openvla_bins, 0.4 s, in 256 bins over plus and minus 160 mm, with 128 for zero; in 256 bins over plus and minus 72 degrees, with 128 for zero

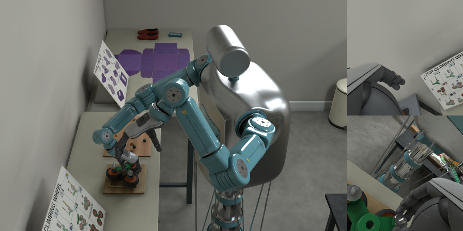R -191 248 2002, -1 81 58, 99 10 -13, 19, tips 14 30 124, 24 64 125, 6 64 125. L -99 105 1317, 0 82 58, 96 -16 24, 96, tips 15 12 123, 21 -106 124, 4 -106 125. Base. Camera 1437, 0 -82 -58

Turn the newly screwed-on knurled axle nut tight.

127 128 128 127 196 177 11 129 128 128 127 128 128 128 127 128 128 128 128 128 128 128 255 128 128 128 128 128 128 128 128 128 128 128 128
